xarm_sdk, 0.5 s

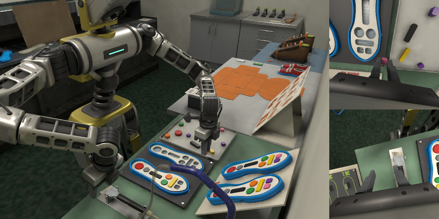R 326 -306 926, -29 -3 -96, -8 100 0, 50. L 458 109 864, 0 1 -100, 3 100 1, 17. Base. Camera 806 -603 1512, -53 68 -51, 79 61 -1
right.set_servo_cartesian([326.0, -305.5, 926.3, -179.7, -17.2, -175.5])
right.set_gripper_position(387)
left.set_servo_cartesian([458.0, 109.1, 864.3, 179.6, 0.1, 178.1])
left.set_gripper_position(133)
base.move(0.0, 0.0, 0.0)

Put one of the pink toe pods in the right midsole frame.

right.set_servo_cartesian([325.9, -305.5, 926.4, -179.8, -17.2, -175.5])
left.set_servo_cartesian([457.1, -15.7, 864.0, 179.7, 0.4, 182.2])
left.set_gripper_position(88)
base.move(-0.1, 0.0, 0.0)
